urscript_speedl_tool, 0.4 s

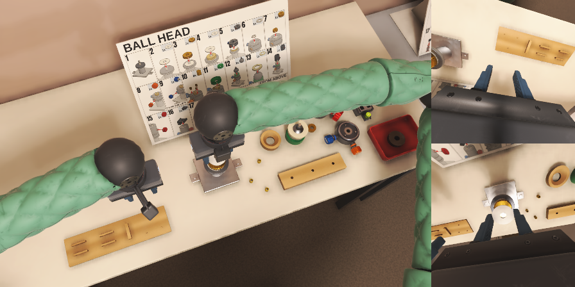R 4 826 304, 0 100 0, 94 0 33, 44. L -167 821 211, 0 100 0, -94 0 -33, 45. Camera 950, 0 93 37, 100 0 0

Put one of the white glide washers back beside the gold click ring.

speedl(in_tool([0.000, 0.000, 0.016, 0.00, 0.00, 0.00]), a=5) # right
rq_move(159) # right
speedl(in_tool([0.000, -0.001, 0.000, 0.00, 0.00, 0.00]), a=5) # left
rq_move(150) # left
